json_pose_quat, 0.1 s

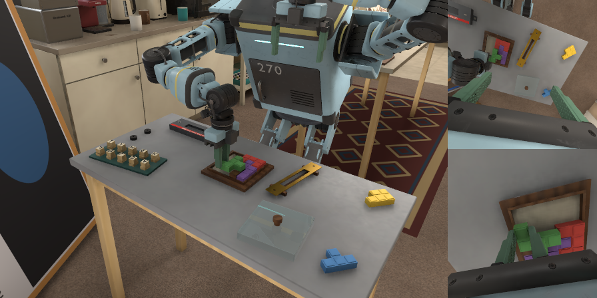R 461 -30 55, 0 0 -100, -100 10 0, 24. L 392 150 398, 0 -1 -100, 0 100 -1, 110. Base. Camera 1265 483 629, -74 -47 -49, -54 84 0
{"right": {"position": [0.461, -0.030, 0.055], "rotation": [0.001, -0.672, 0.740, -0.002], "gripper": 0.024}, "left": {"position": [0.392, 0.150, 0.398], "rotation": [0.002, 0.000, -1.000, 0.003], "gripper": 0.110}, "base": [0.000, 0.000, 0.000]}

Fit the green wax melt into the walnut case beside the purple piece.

{"right": {"position": [0.460, -0.030, 0.049], "gripper": 0.020}}
